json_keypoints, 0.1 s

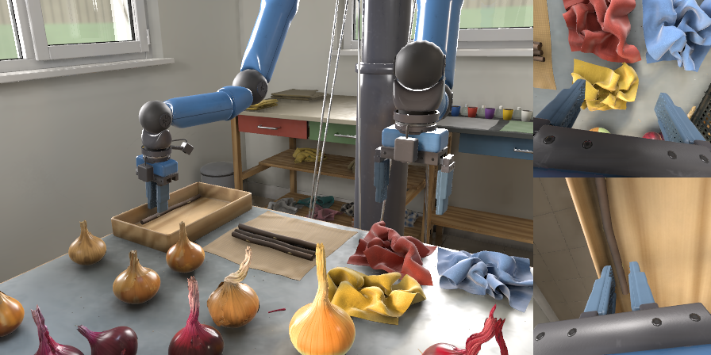R 578 -280 42, 0 -13 -99, -5 99 -13, 22. L 530 333 163, 0 0 -100, 0 100 0, 94. Base. Camera 1262 589 452, -75 -58 -31, -60 80 -3
{"right": {"points": [578.0, -264.7, 160.8, 579.0, -300.7, 44.4, 577.0, -259.1, 39.1]}, "left": {"points": [530.4, 332.5, 282.7, 530.4, 389.6, 162.7, 530.4, 275.6, 162.7]}, "base": [0.0, 0.0, 0.000]}

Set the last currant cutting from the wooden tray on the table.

{"right": {"points": [591.0, -260.9, 155.3, 591.4, -303.3, 41.4, 589.6, -265.1, 33.8]}, "left": {"points": [530.8, 332.5, 282.4, 530.8, 389.5, 162.4, 530.8, 275.5, 162.4]}}
